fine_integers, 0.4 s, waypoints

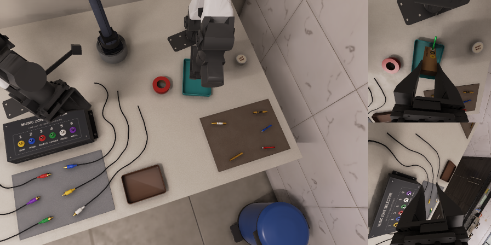R 227 -146 159, 49 29 -82, 67 47 57, 30. L 204 239 100, -19 9 -98, 49 87 -2, 34. Camera 559 -65 811, -24 20 -95, 46 89 7
22750,-14579,15872,12823,24088,7316,3002,20391,23888,10011,-7407,-28381,-547,3382

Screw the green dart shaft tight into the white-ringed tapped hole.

22755,-14572,15883,12821,24088,7318,2993,20860,23582,8438,-7386,-28348,-576,3311
